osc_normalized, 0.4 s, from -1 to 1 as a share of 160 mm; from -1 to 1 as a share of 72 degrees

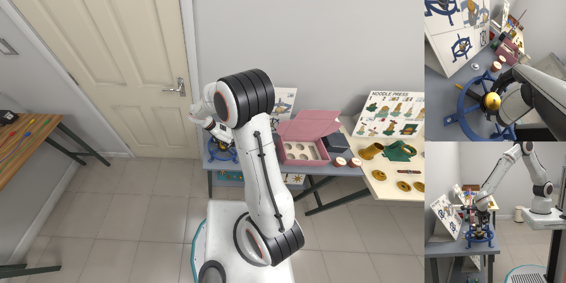R 540 114 81, 0 -1 -100, -1 -100 1, 50, tips 21 29 176, 34 100 178, 9 102 177, -14 61 79, -31 59 72. Base. Camera 14 161 829, 58 3 -81, 5 -100 0

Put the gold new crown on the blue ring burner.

[0.000, 0.000, 0.000, 0.000, 0.000, 0.000, 0.16, -0.001, -0.047, 0.004, 0.001, 0.043, 0.003, 0.000, 0.039, 0.003, 0.001, 0.000, 0.006, 0.000, 0.000, 0.000, 0.000, 0.000, 0.000]
